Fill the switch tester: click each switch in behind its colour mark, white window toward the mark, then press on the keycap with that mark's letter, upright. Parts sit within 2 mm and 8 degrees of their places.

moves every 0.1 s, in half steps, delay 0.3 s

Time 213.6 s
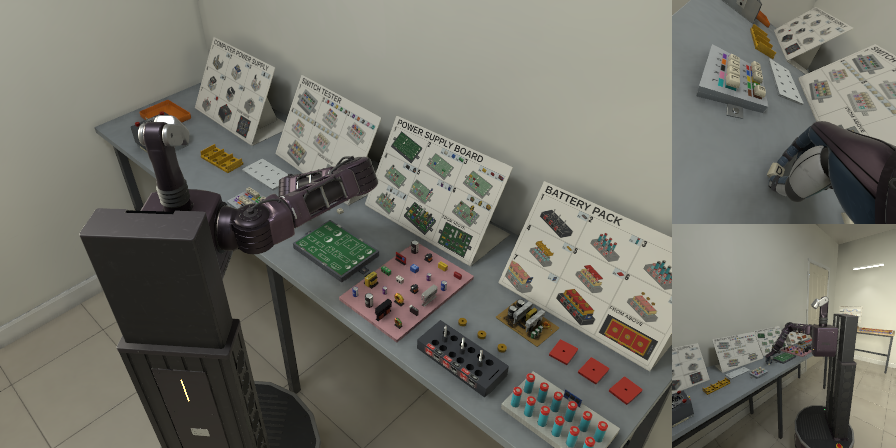C540 R448797622500600502496498600006t512527604i513552605m505537561r492534554l482533549e500724566

R409492571500578498500e348480603
R411496571500578498500e332470587
R423498559502566498500e345474561
R441498542502550500500e376482537
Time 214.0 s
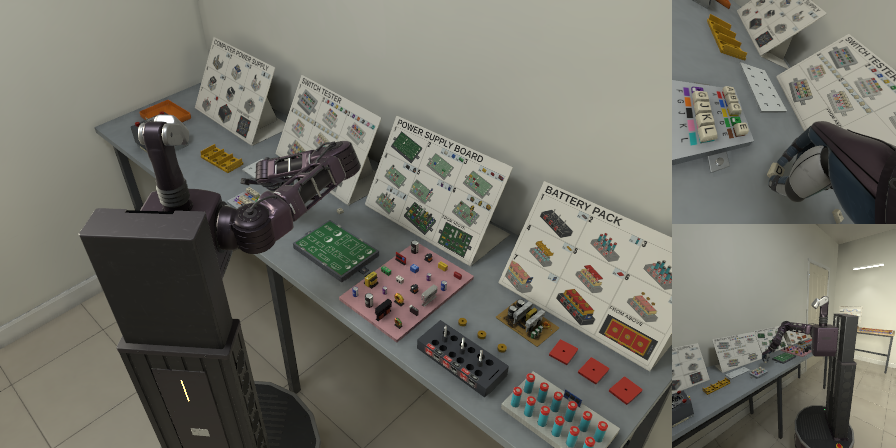C540 R435788633500600501536499593005t512527604i513552605m505537560r492534554l482533548e478718585

R465504523502530500500e420492519
R485510510502514500500e459496508
R496508503
R498504500i500498499
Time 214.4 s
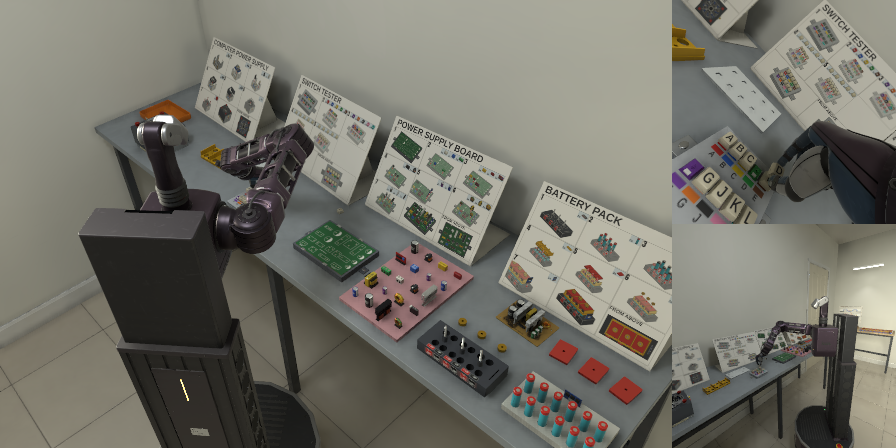C540 R421788644501600501571499571005t512527604i513552605m505537560r492534554l482533548e453714593

hold
hold
hold
R498502498
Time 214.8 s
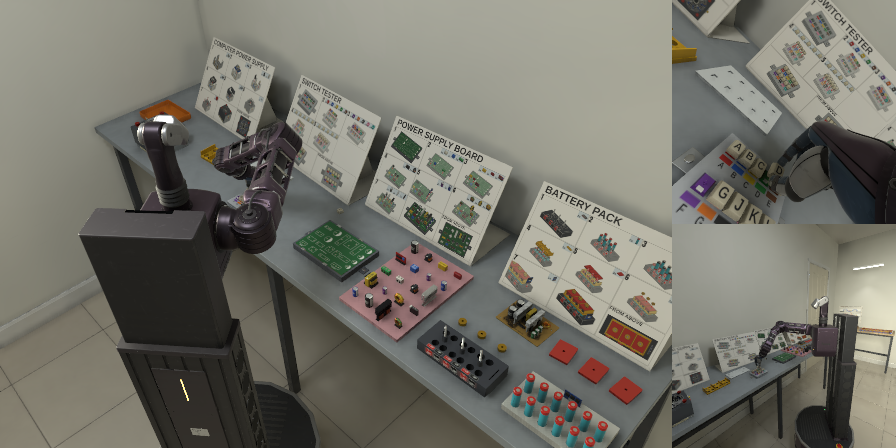C540 R420790645501600501573498568005t512527604i513552605m505537560r492534554l482533548e451714594

R498506498
R498510498
R498514498500502500500
R498514498
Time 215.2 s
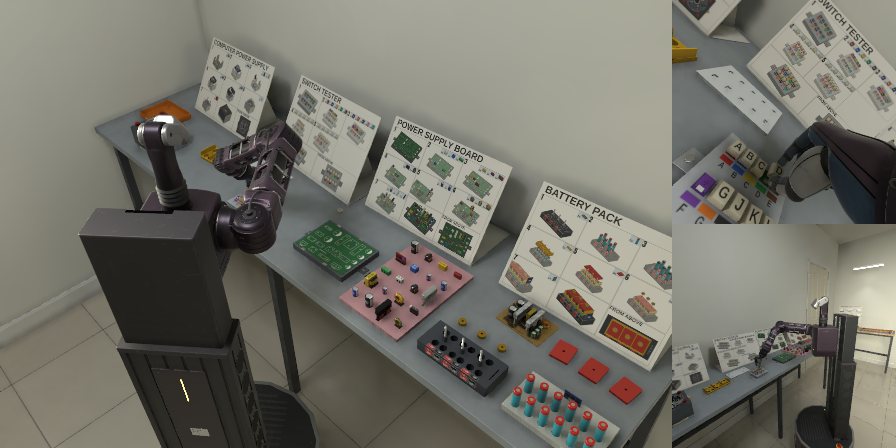C540 R420790645501600501573498568005t512527604i513552605m505537560r492534554l482533548e451714594

R498512498
R500508498
Ri500499500
Rt500501500
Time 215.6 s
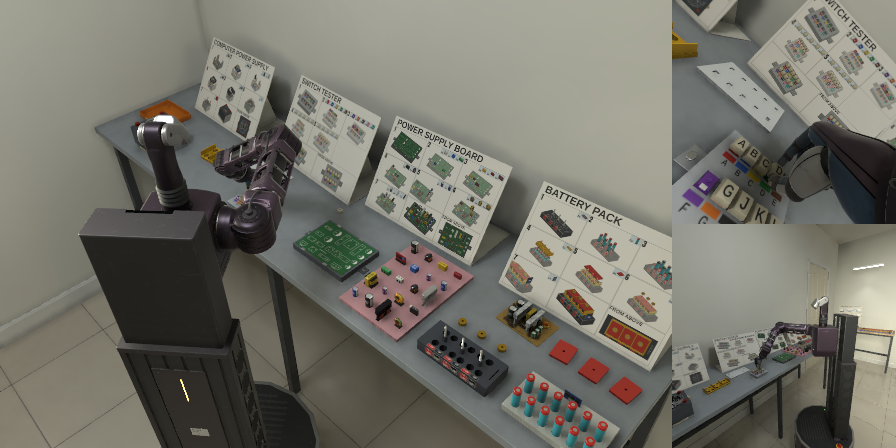C540 R420792645501600501573498568005t512527604i513552605m505537560r492534554l482533548e451716594

Rt500499500i500501500
Rt500497500i500503500
hold
R498498498
Rt501498500i500502500m500500501r500500501l500500501
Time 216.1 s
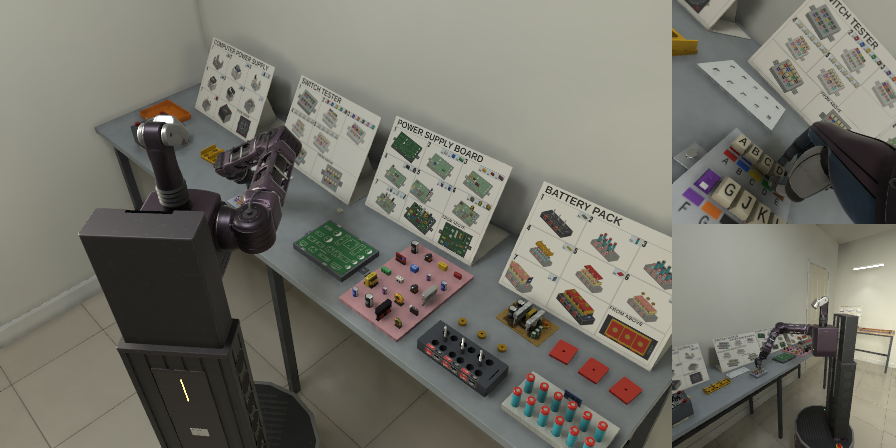C540 R420793645501600501573498568006t512526604i513552605m505537560r492534554l482533548e451717594

Rm500500502
R498496498
R498492498t500499500r500500501
R498488498m500500501l501500501
R498482498i500501500
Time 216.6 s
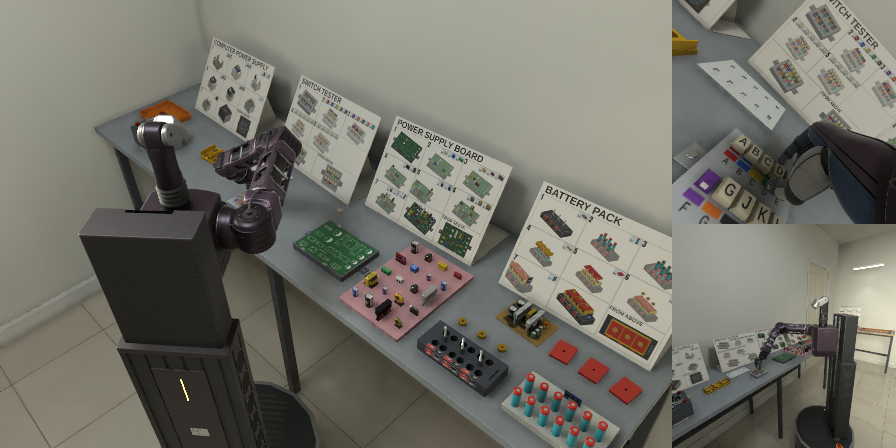C540 R420793645501600501573498568011t513523604i513556605m505537561r492534554l482533549e451716594

R497476496498500502500
R493480491493500507500
R488488487488500514500
R486494488486500516500
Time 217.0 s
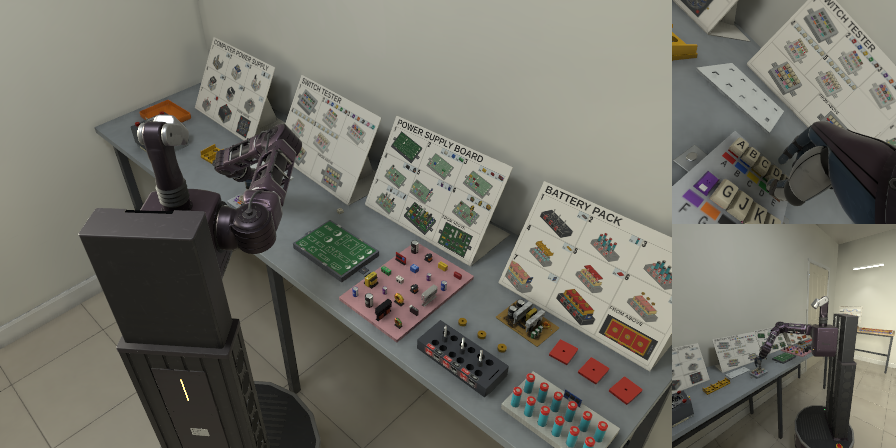C540 R420791645501600501573498568012t513522604i513556605m505537562r492534555l482533550e451715594

R488498489488500514500
R493498493
hold
hold
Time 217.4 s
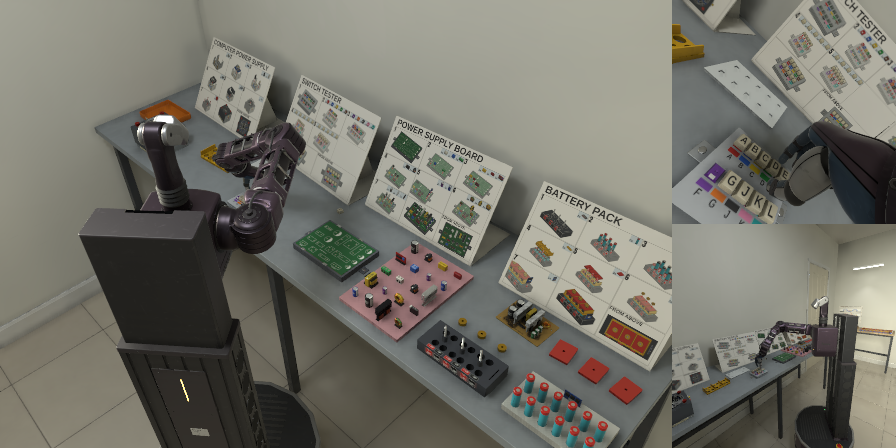C540 R417789643492599493573511567012t513522604i513557605m505537562r492534555l482533550e454714593

hold
R500502498
R499506496
R499512496
R498516498
R498518498e496506501
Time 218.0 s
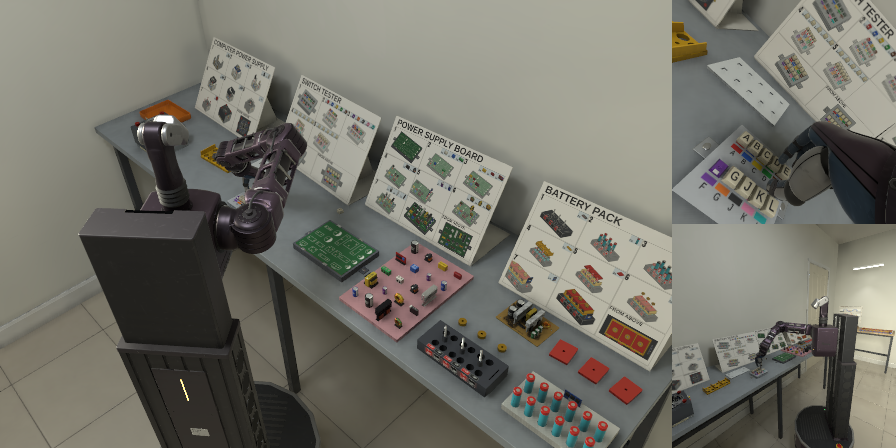C540 R417789642491599492573513567012t513522604i513557605m505537562r492534555l482533550e454714593

R498518498498500500500e494504501
R497520496i499502501
R497522496
hold
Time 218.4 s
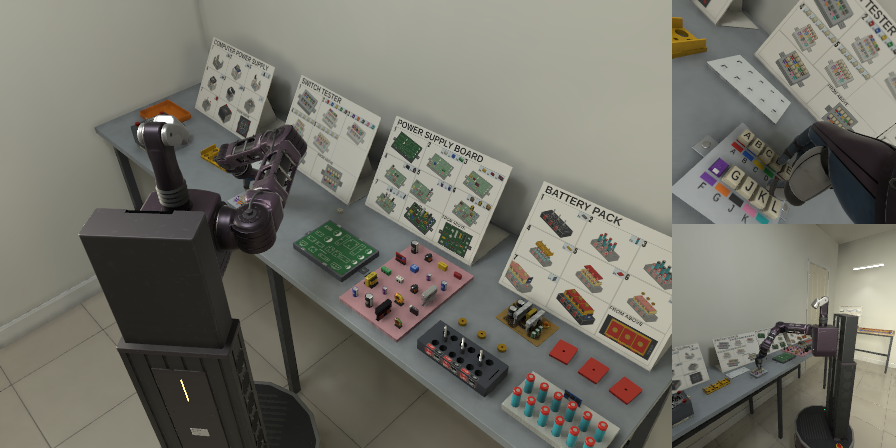C540 R417791642491599493573512567011t513522604i513555604m505537562r492534555l482533550e454715593

Ri499505502
hold
Ri499506502
Ri499507502
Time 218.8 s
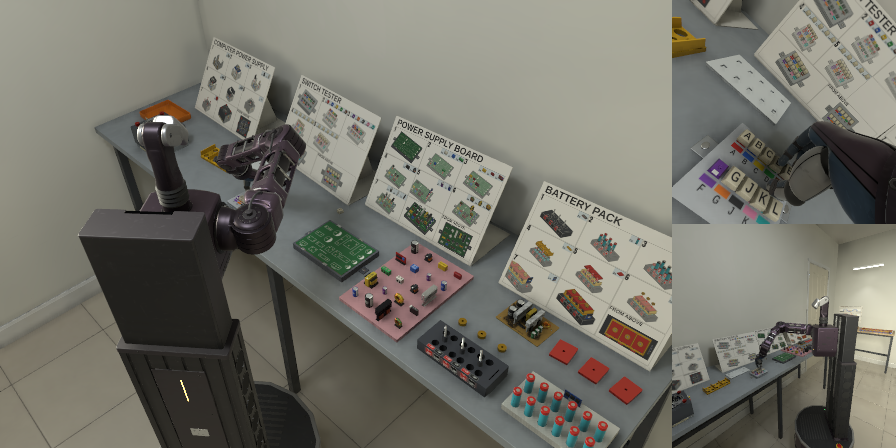C540 R418791643491599493573511567011t513522604i513553604m505537562r492534555l482533550e454715594

R499512494t500498500i499510502
R503498494i499511502
R523488491498502500500i498511502
R553482489500504498500i498511501e543474486
R584482483503506496500i499504500e556460478
R608488477503508496500i501496499e569460471
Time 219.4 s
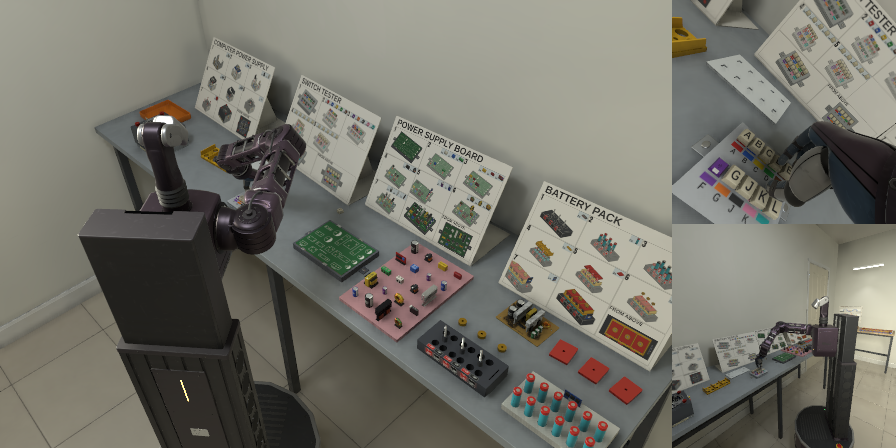C540 R418791642491599492573512567015t513520604i513558606m505537562r492534555l482533550e455714593

R624494475505510493500i501494499e580472465
R632498476505510493500i501494499
R632498476505510493500
R634500474503510494500
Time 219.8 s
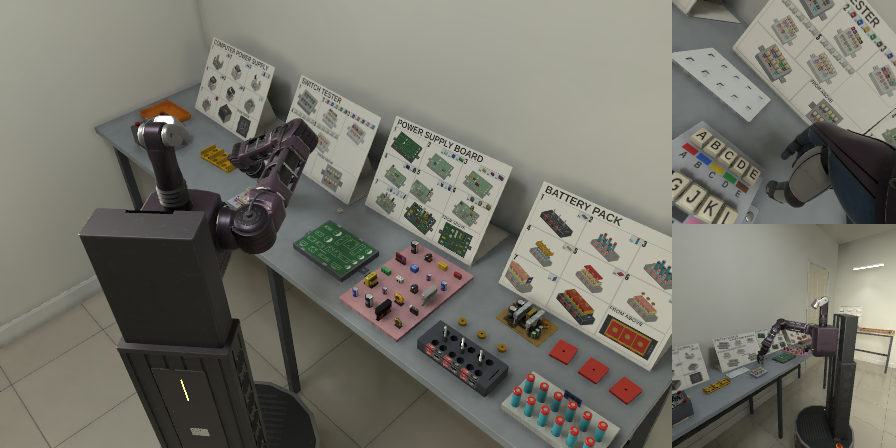C540 R435788639493600494576509564017t513520604i512563606m505537562r492534555l482533550e469708588

R630498475505510491500
R628500475505510491500
R612504479503510494500
R592512482503508494500
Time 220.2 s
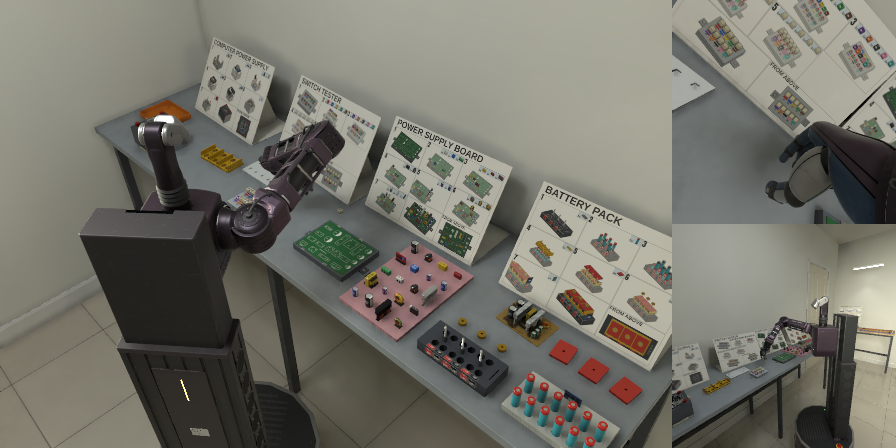C540 R462788634497600498580504559016t513520604i513559605m505537562r492534555l482533550e486707578

R561520488e534530471
R531526492502502498500e520532485
R510522497e509526495
R500512500e504516499
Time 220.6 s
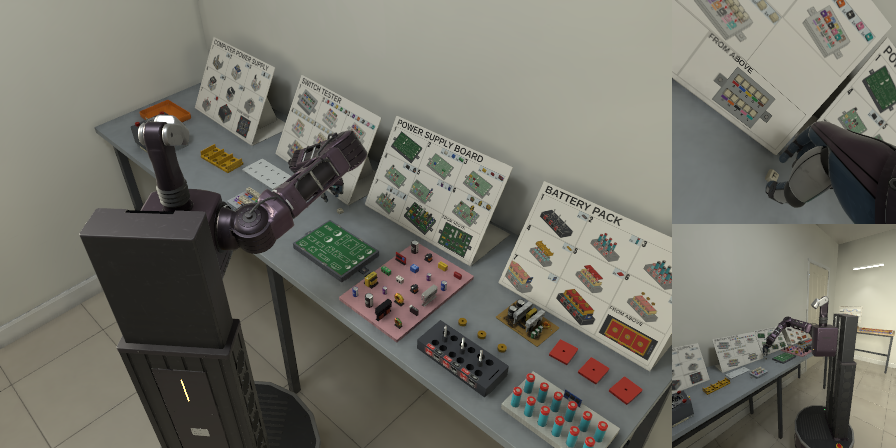C540 R483790631501600501584499555016t513520604i513559605m505537562r492534555l482533550e496711569

hold
hold
hold
R498502498
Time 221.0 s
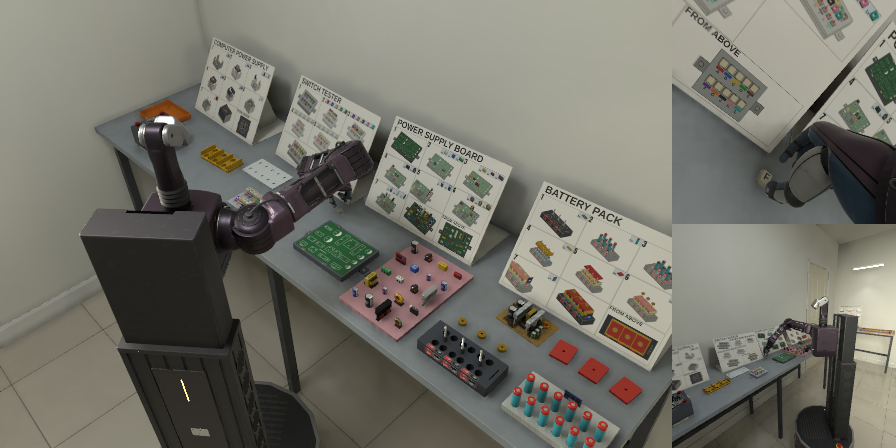C540 R486793630501600501584498554016t513520604i513559605m505537562r492534555l482533550e497714569

R497506496
R496516497
R496524497
R496526499
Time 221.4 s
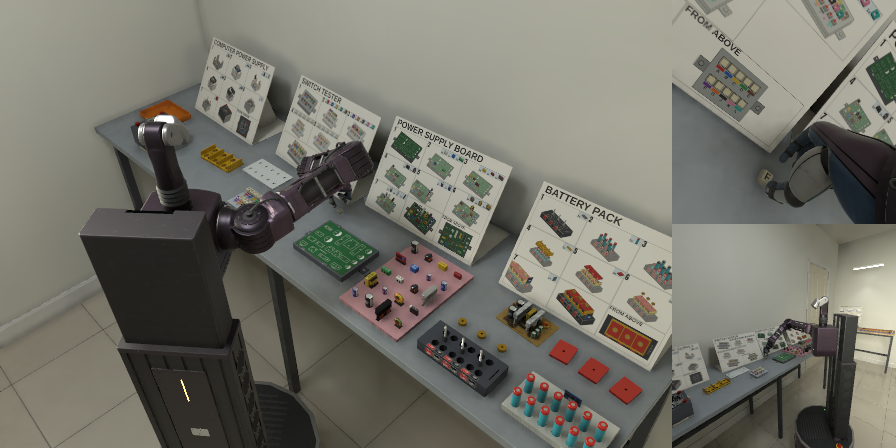C540 R486794630501600501584498554016t513520604i513559605m505537562r492534555l482533550e497715569

R498522498
R498514500
R498508498t500505500i500495500
Rt500503500i500496500
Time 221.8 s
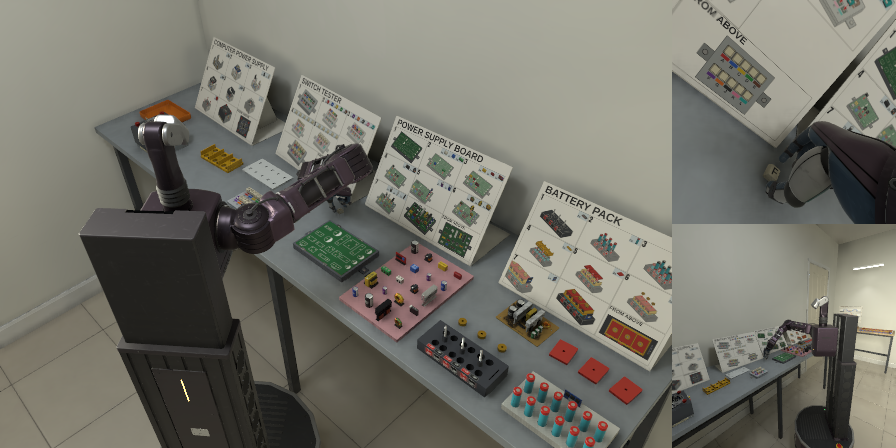C540 R485799630501600501584498554016t513520604i513559605m505537562r492534555l482533550e497717570

R498500498t500501500i500499500m500500499r500500499l500500499
Rt500503500i500496500m501500500r500500501l499500500
Rm500500501l500500501
Rt500504500i500496500m500500501r500500501l500500501
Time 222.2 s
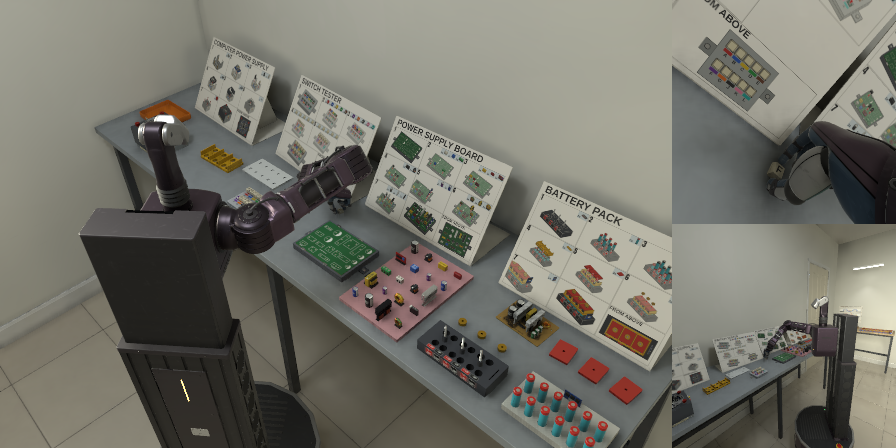C540 R485800630501600501584498554011t513523604i513556605m505537562r492534555l482533550e496718570

Rt500504500i500495500
Rt500504500
Rt500501500i500498500r500500499l500500499
Ri500499499m500500498
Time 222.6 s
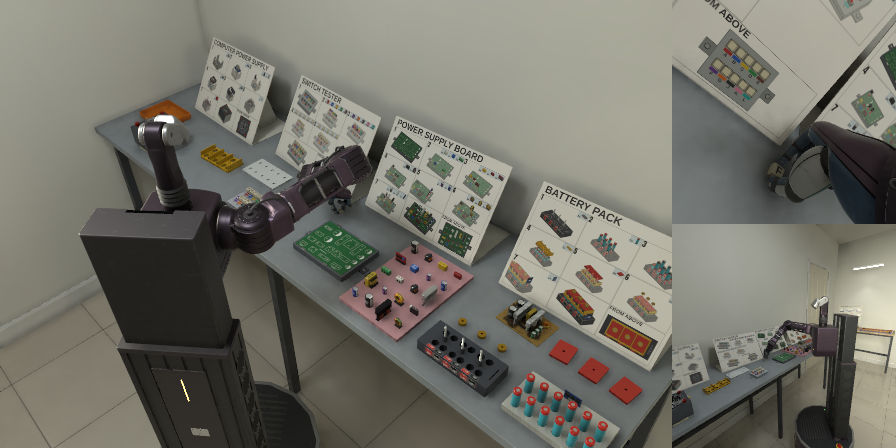C540 R485800630501600501584498554006t513526604i513552605m505536563r492534556l482533551e496718570

R498496498t500501499r500500498l500500498
R496484499m500500498
R488466502t500504499i500497499
R463446507500498500500m500500499
R435436513500496498500r500501499
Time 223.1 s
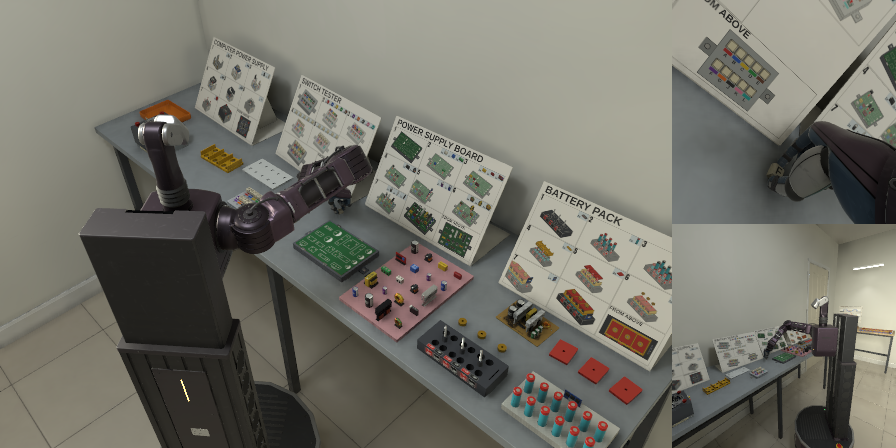C540 R485800630501600501584498554006t513526605i513552605m505537561r492534555l482533549e497718570

R400448520500494498500t500503500
R376472525500492500500e429474558
R365490528500490500500e406478569
R363496529500490500500e390470567
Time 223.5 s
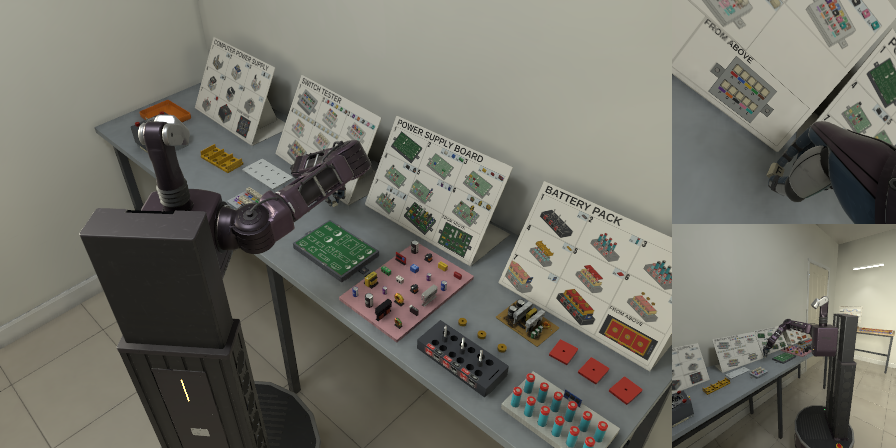C540 R479791631502600501583498555005t513527604i513551605m505537560r492534554l482533549e495714571

R360498527500492500500e387482560
R362498527500492500500e380484550
R362500527500492500500e379496543
R363498529500490500500e385508534
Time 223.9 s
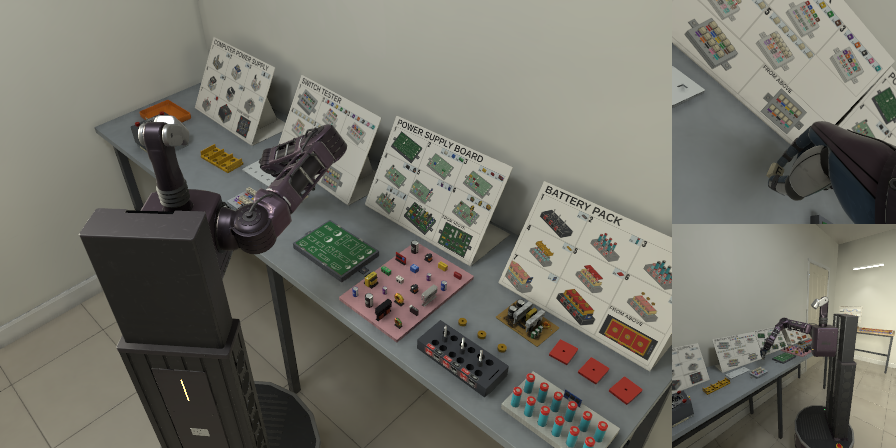C540 R451788638502600501579498561005t513526605i513551605m505537560r492534553l482533548e472708586

R362500527500490502500e394522524
R366498526500492500500e401538517
R386498521502494500500e419550513
R415500515502494500500e444542505
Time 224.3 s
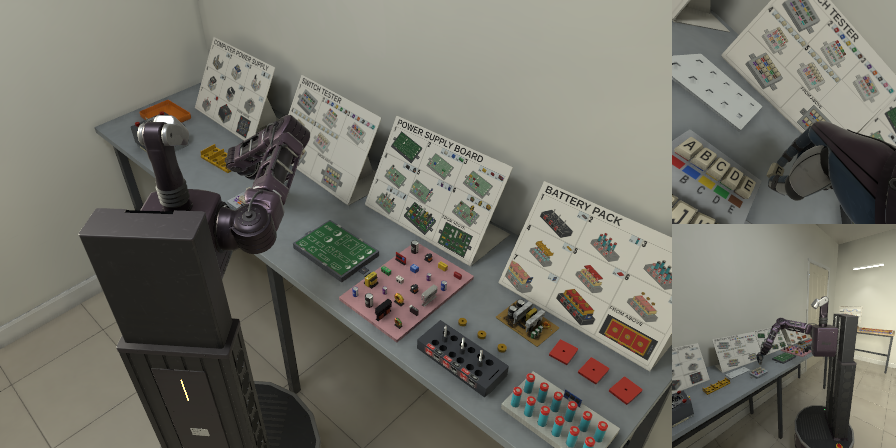C540 R424788643502600501576498565005t513527605i513551605m505537560r492534553l482533548e449709593

R451506509e464530503
R478512503
R492510501
hold
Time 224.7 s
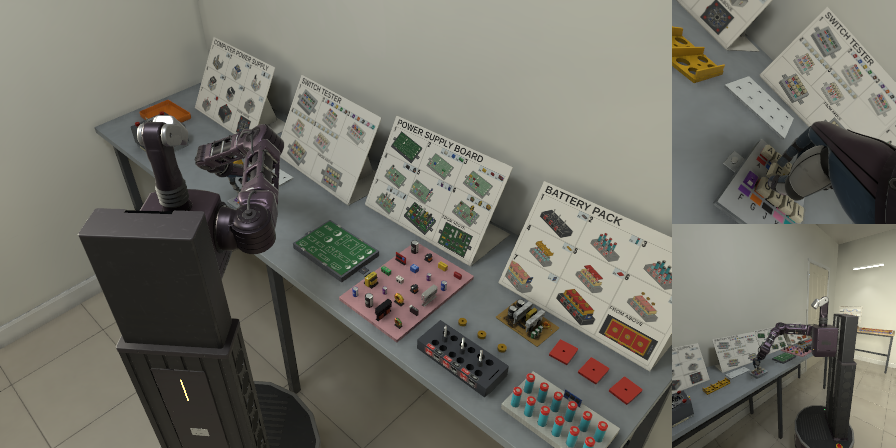C540 R404788647502600501573498568005t513527605i513551605m505537560r492534553l482533548e436717595

hold
hold
hold
R500502498
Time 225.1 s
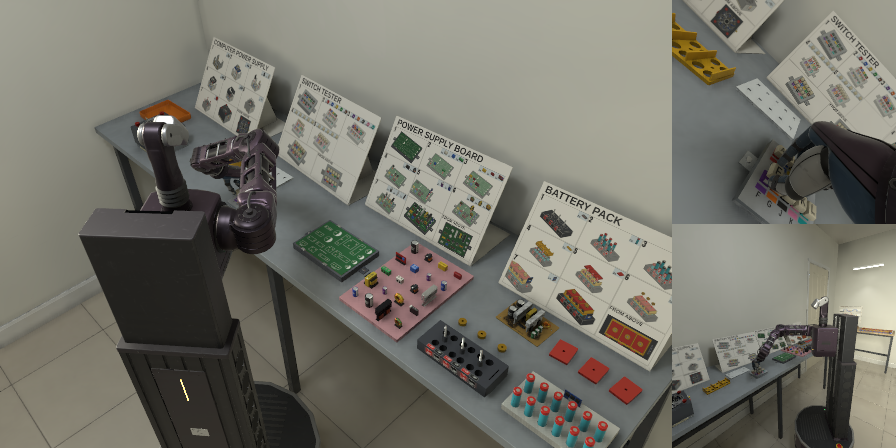C540 R402789648502600501573498568005t513527605i513551605m505537560r492534553l482533548e435719595

R499506496500502500500
R499512496
R500514498500502500500
R500514498
R500510498
R498506498
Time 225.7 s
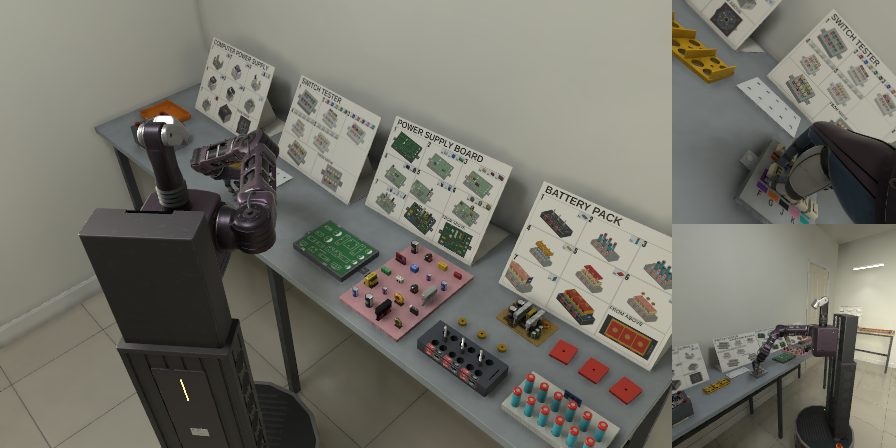C540 R402791648502600501573498568005t513527605i513551605m505537560r492534553l482533548e435720595

R498504498t500502499i500498500
Rt500501500i500499500
R500500498t500499500i500501500
Rt500496500i500503499
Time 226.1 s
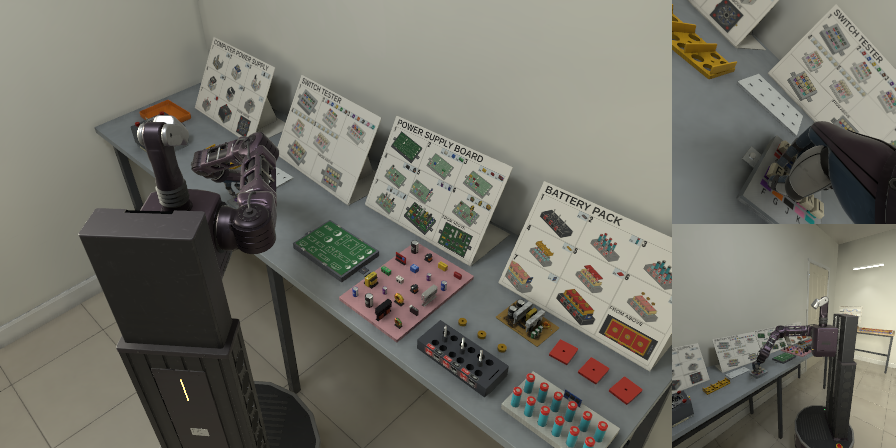C540 R402793648502600501574498568005t512527605i513551605m505537560r492534553l482533548e435722595

Rt500496500i500504500
Ri500503500
Rt501497500m500500501r500500501l500500501
R498496498i500501500
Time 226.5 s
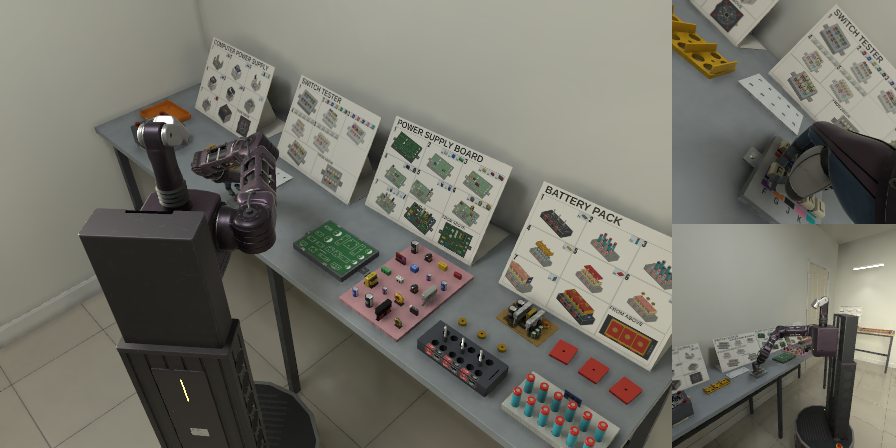C540 R402793648502600501574498568007t512525605i513553605m505537560r492534553l482533548e435722595

Rt500499500m500500502
R498492498r500500501l501500501
R500488498
R500480498500500502500
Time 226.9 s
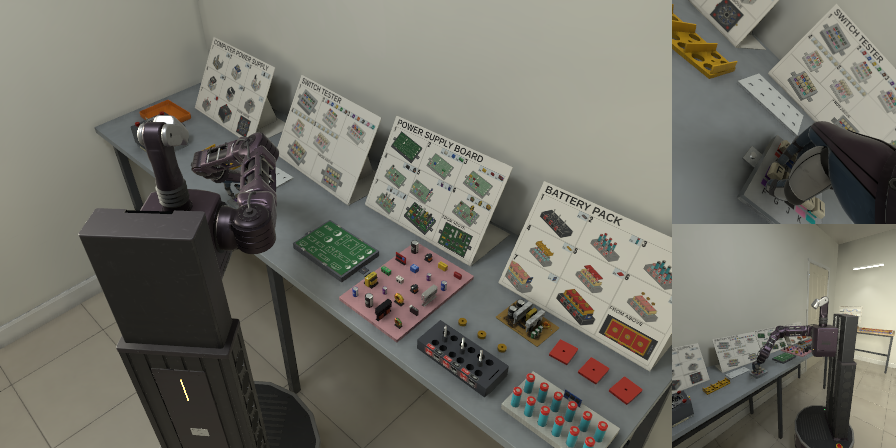C540 R402793648502600501574498568013t513521605i513556605m506537561r492534554l482533549e435722595

R497478496498500502500r500499501
R493482491491500509500
R486488488486500514500
R486494488486500516500
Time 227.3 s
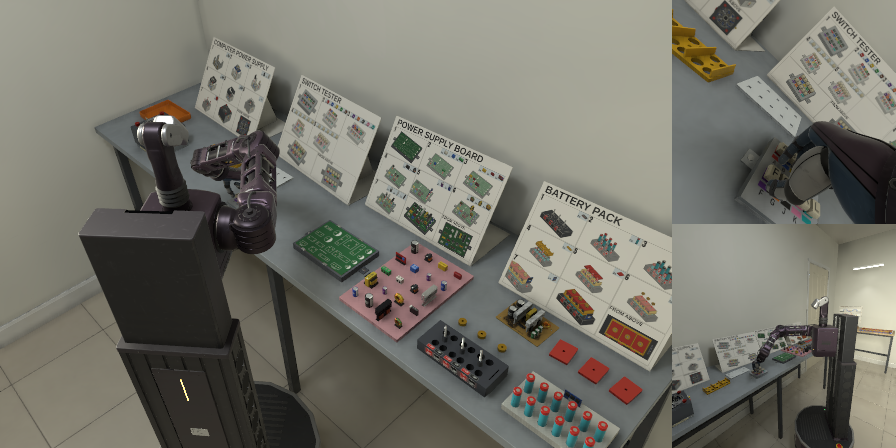C540 R402790648501600501574499568013t513521605i513556605m506537562r492534555l482533550e436720595

R488498489490500513500
R493500493493500507500
hold
hold
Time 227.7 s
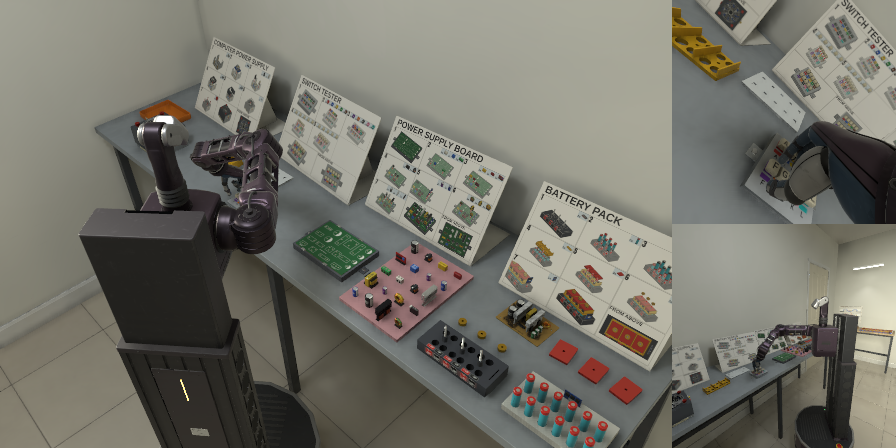C540 R400789646493600493573510567013t513521605i513556605m506537562r492533556l482533550e438719595

hold
R500502498
R500504498
R500510498
R500514498e502520502
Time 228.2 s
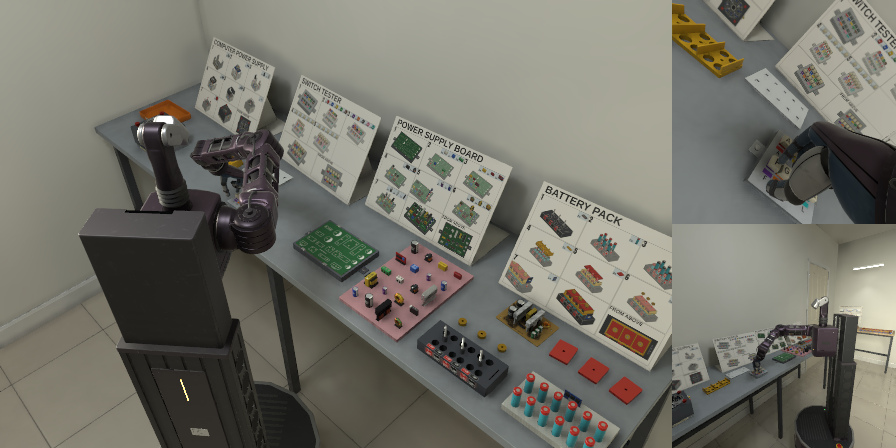C540 R399789645491599491573513567013t513521605i513556605m506537562r492533556l482533550e438719595

R500518498
R500520498
R497522496i499502501
R497522496
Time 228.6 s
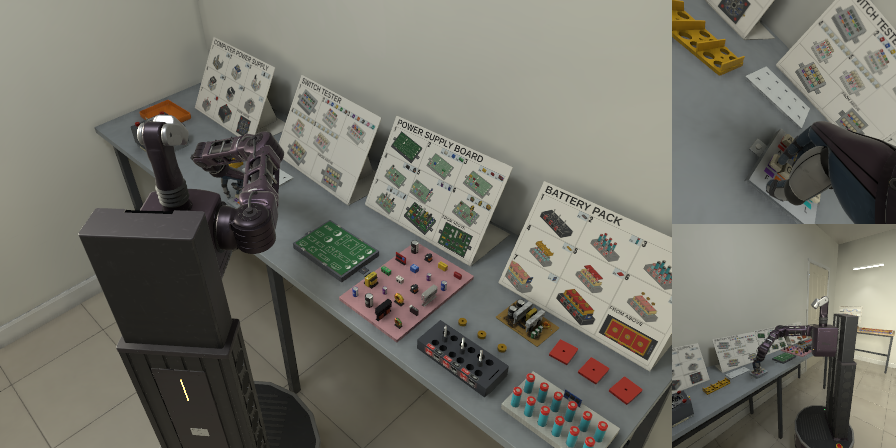C540 R399790645491599491573513567012t513521605i513556605m506537562r492533556l482533550e438721595

Ri499505502
Ri499506502
Ri499507502
Ri498508502
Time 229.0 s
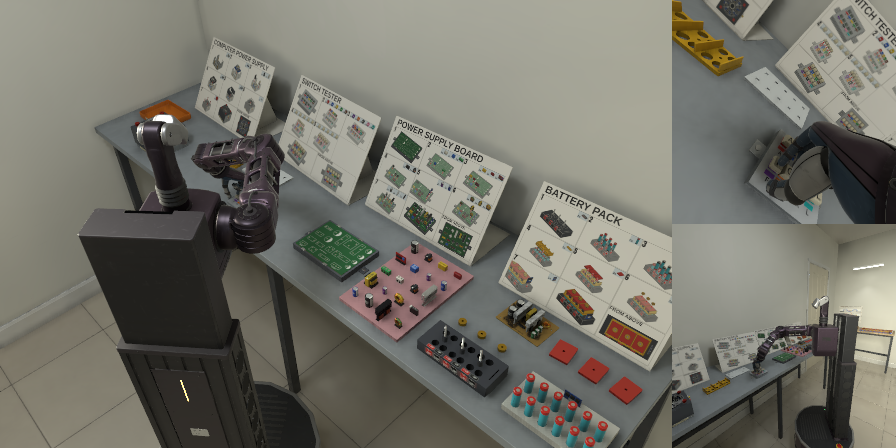C540 R400791646491599493573511567011t513521605i513553604m506537562r492533556l482533550e439723595

Ri498509502
R497512492t500489500i499522501
R500498488t500477500i499538498
R512468472500500498500t500478500i500542496e520452497
R530432452503500496500i500538492e531402490
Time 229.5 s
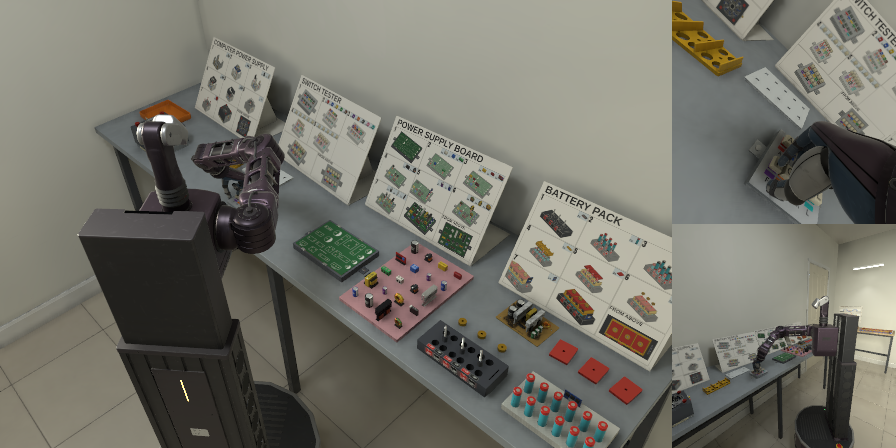C540 R400791645491599493573511567011t513521605i513553604m506537562r492533556l482533550e439723595

R543410426507500491500i501502499e529358474
R552416404509500489500i500487504e519348459
R549444411509502489500i500486504e513384460
R538470434505502491500i500494501e506430471
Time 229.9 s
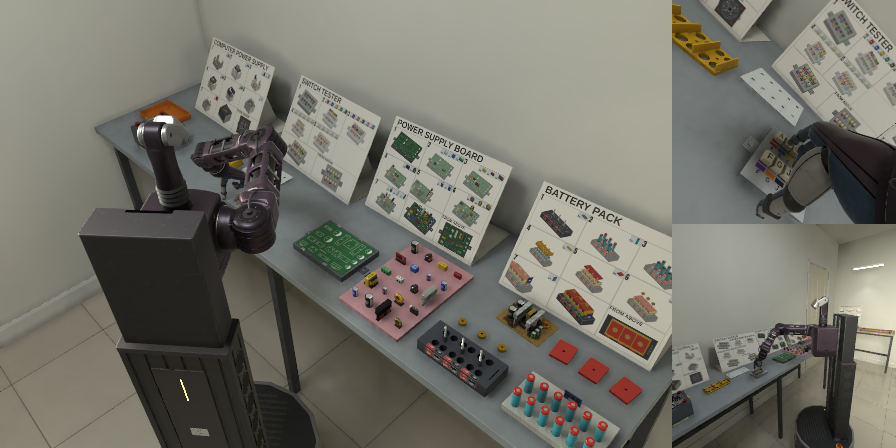C540 R403783639493600494573509568056t512499605i513597600m506537562r492533556l482533550e444706593

R521490463i500500499e500464484
R510498483
R501500494500500498500
hold
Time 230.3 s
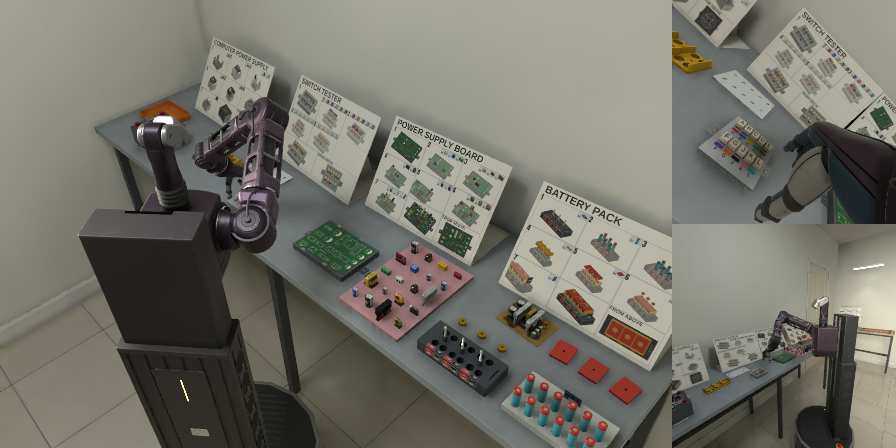C540 R411773624499600500574501568047t512498605i513578607m506537562r492533556l482533550e445690587

hold
hold
hold
hold
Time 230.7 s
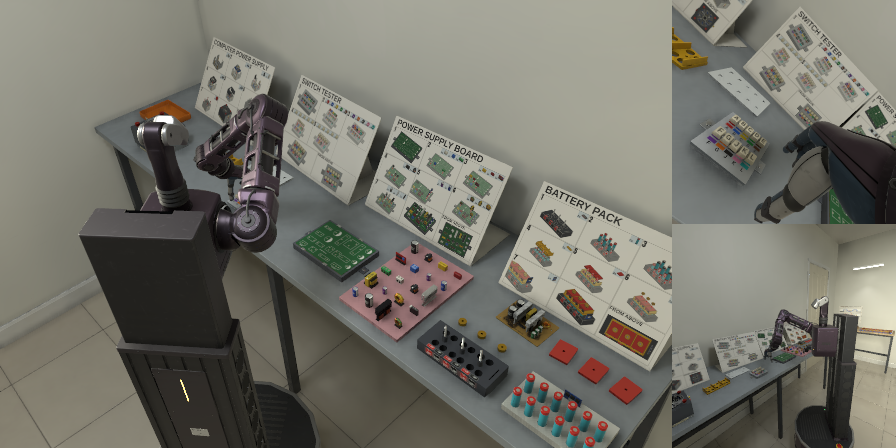C540 R412773623500600500574500568047t513497605i513578607m506537562r492533556l482533550e445689587

hold
hold
hold
hold
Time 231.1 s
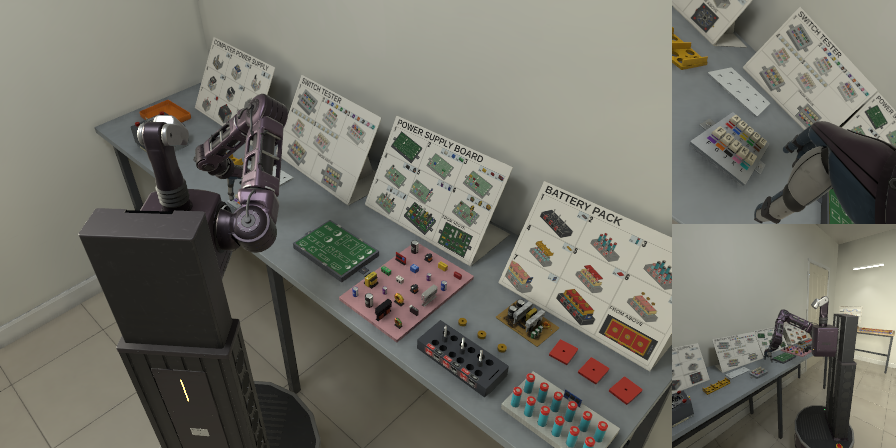C540 R412773623500600500574500568047t513497605i513578607m506537562r492533556l482533550e445689587

hold
hold
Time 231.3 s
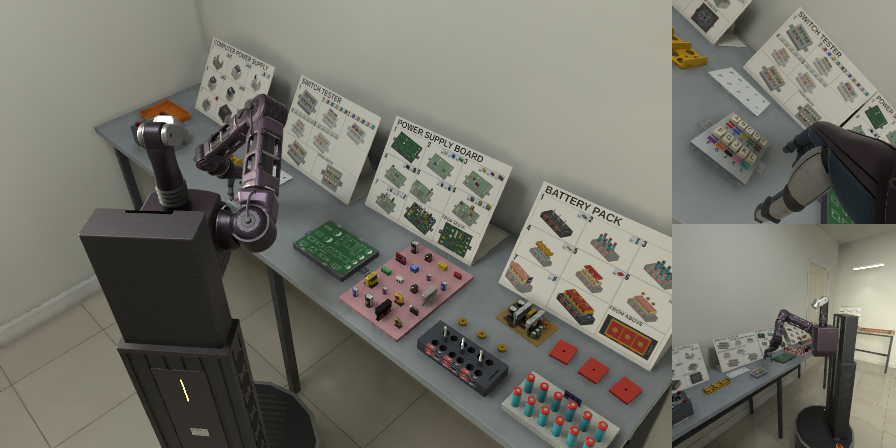C540 R412773623500600500574500568047t513497605i513578607m506537562r492533556l482533550e445689587

hold
hold
hold
hold
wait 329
done
